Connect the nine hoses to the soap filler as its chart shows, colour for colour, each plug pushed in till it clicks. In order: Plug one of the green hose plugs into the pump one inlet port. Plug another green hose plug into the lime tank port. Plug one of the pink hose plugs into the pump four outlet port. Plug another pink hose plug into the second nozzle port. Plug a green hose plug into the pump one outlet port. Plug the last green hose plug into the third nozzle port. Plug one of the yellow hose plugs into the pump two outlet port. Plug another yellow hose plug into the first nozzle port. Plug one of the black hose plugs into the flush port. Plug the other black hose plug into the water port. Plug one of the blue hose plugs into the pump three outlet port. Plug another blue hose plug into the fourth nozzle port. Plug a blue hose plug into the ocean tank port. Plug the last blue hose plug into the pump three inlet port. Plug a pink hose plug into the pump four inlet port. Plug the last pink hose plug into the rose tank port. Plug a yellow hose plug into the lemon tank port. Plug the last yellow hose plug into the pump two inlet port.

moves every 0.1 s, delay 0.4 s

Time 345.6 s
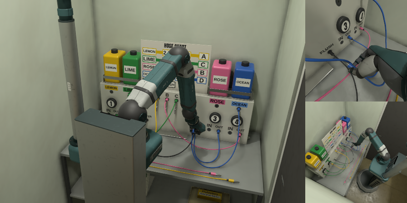C526 R569726622471581551593536496002t520534624i518558625m507545562e535596566

R523512514499507505500
R519510514499506504500
R515507513499504503500
R510505511499503502500
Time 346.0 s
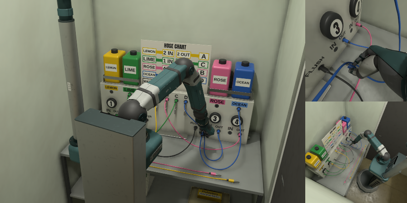C526 R583734630471579554588545482002t518534624i518558625m507545562e539609568

R506502507500502501500t500524490i502476489
hold
hold
hold
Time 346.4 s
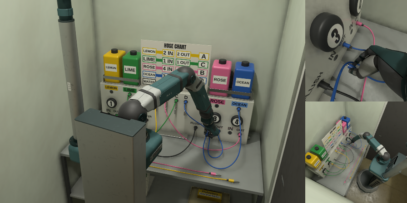C526 R590738636470578554583549475002t518534624i518558625m507545562e541618569

hold
R497503498506504497500
R495506497511507494500
R495505497510506495500
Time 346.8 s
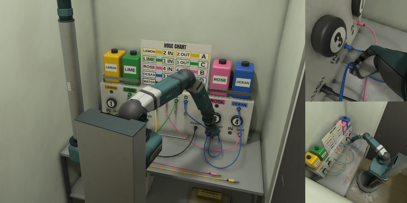C526 R591739637470578555583550474002t516534624i518558625m507545562e541619569

hold
hold
hold
hold
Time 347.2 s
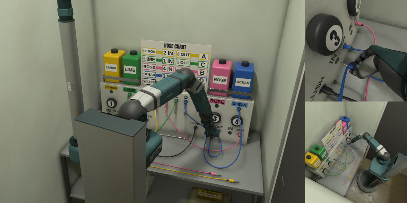C526 R590740637477574564583549474002t516534624i518558625m507545562e541618569

R502499501495499503500
R505497503491498507500
R506496505489498509500
R505496505490498508500
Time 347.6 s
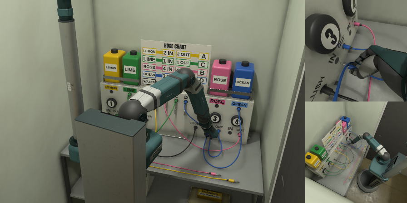C526 R589740637479572566584548474002t515534624i518558625m507545562e541618569

R503497503494499505500
hold
hold
hold
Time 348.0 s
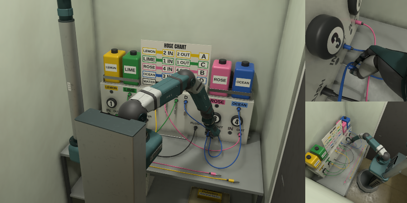C526 R591739638469578555579553469002t515534624i518558625m507545562e541621570

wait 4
R498502498504501497500
R496504497508501493500
R494505495510501491500
R494504496510502492500
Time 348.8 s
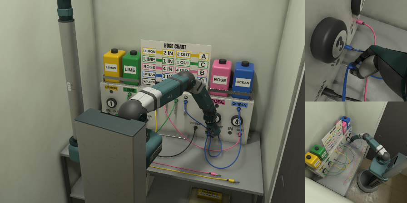C526 R591739638468578553578554468002t515534624i518558625m507545562e541621570

R497502497507501495500
R499501499
hold
hold
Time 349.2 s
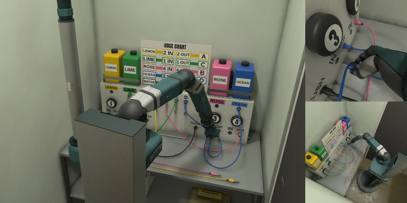C526 R590740637477574563583549473002t515534624i518558625m507545562e541618570

R502498502496500504500
R505496505492500508500
R507494507490500509500
R507495506490500509500
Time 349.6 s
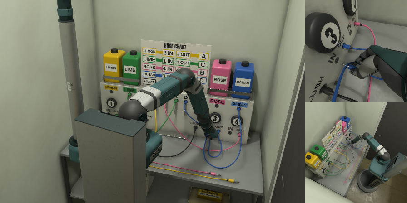C526 R589740637478573565584548474002t515534624i518558625m507545562e541618570

R505496505
R503498503497499502500
R501499504
R502500504
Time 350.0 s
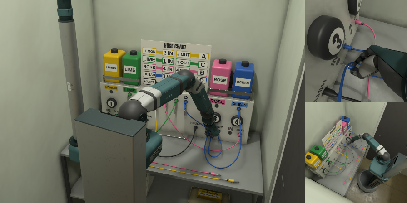C526 R591739639470577556578554468002t515535624i518558625m507545562e541621570

R501500504
R502499504
R501498504
R501498504
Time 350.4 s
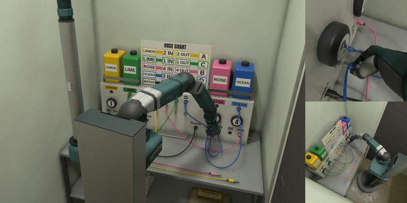C526 R592738640468578554577554467002t515535624i518558625m507545562e541623570

R501498504
hold
hold
hold
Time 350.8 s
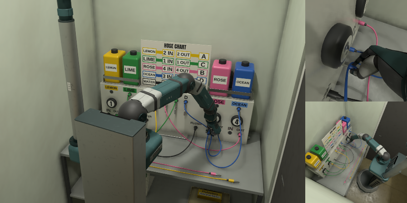C526 R592738641468578554577554467002t515535624i517558625m507545562e541624570

R500499503t504530487i505470485
R501499505500499500500t504531485i505469483
R501499507t504532485i505468483
R501499507
R501499507
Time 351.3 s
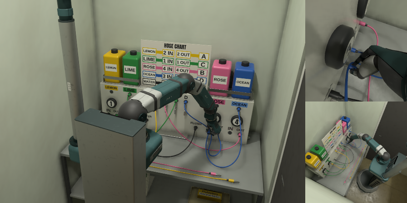C526 R593738642468578554577554467002t515535624i517558625m507545562e541625570

R501499508
hold
R500499504
hold
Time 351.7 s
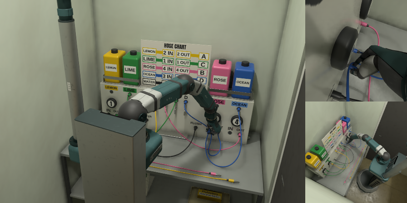C526 R593738643467578553577555468002t514535624i516558625m507545562e540627571

hold
R499499502i506468483
R499499500t504523490i504476489m500500502
Rt502507498i501493497m500499505
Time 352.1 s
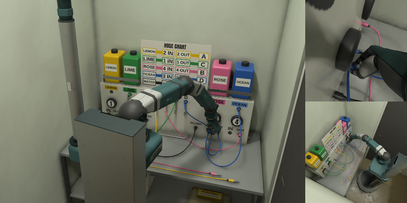C526 R593738645467578553577555468002t514535624i516558625m507545562e540628571

R499500499501500499500t501495500i500505500m499499509
R498501498506501495500t500493501i499507501m500499506
R498502496511502491500t500493501i499507501m500500503
R497502495514503489500i499506501m500500502
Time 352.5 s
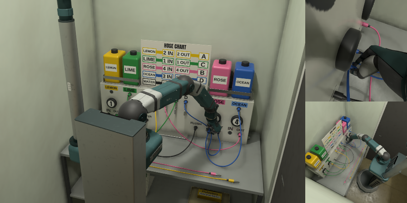C526 R593738645467578553577554468002t515535624i516558625m507544563e540627571

R497502494513503490500t500499500i499504500
R498502496508502493500m500500502
Rm500500502
Rm500500502
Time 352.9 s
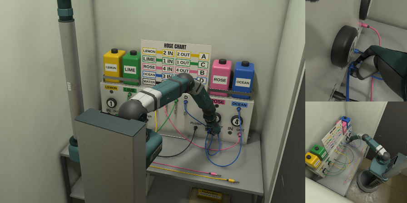C526 R593738644475574562581551472011t515528625i515565626m507543570e540622571

R500500500500500500500
Rt500505500i500496500
R499501500i500495500
R499503501t500505500i500495500
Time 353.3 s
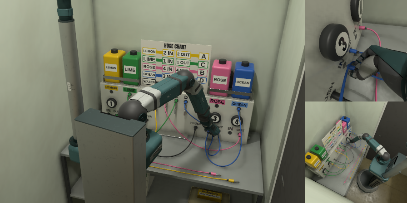C526 R593738643481569570585547475012t515528624i515567625m507543573e540621570

Rt500504500i500495500
Rt500499500i500495500
Rt500501500i500499500
R500499501t502517494i503484494m500500499
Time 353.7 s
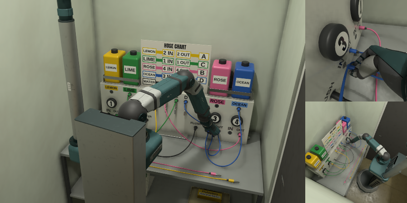C526 R592739643481569570585547475006t515532624i515562625m507543574e540621571

R500498504t504532487i506471486m500500497
R500497507t505541479i508463478
R500499509m500500497
R500500510500499500500t506538480m500500497
